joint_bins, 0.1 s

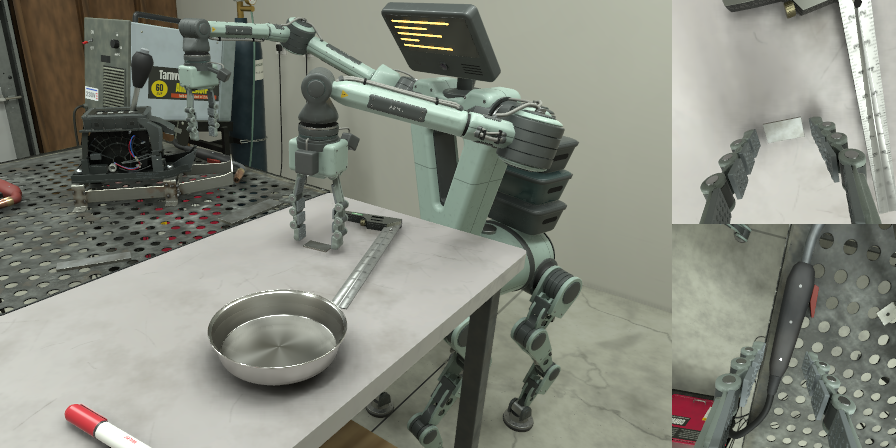R joints 129 45 -125 71 -63 94 -89, 612 -355 75, 0 0 -100, 95 32 0, 45. L joints 102 42 -86 77 96 -103 66, 626 256 26, 0 -1 -100, -51 86 -1, 59. Torso joints 235. Camera 1043 986 400, -48 -78 -39, -85 52 1

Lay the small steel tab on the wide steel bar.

128 128 128 128 128 128 128 100 126 129 128 129 127 129 128 131 128
